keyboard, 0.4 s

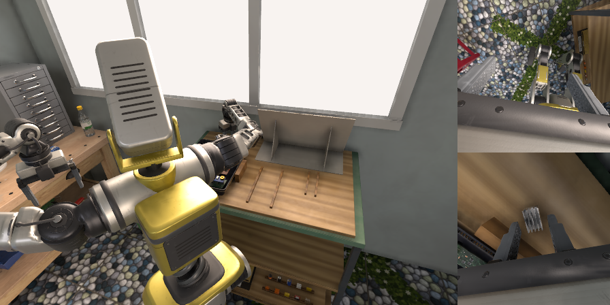R -38 710 1212, -10 98 15, 83 0 56, 42. L -540 490 556, 0 100 0, 80 0 61, 110. Base. Camera 768, -3 56 83, 100 5 0

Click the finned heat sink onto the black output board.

R> a2 f20 w5
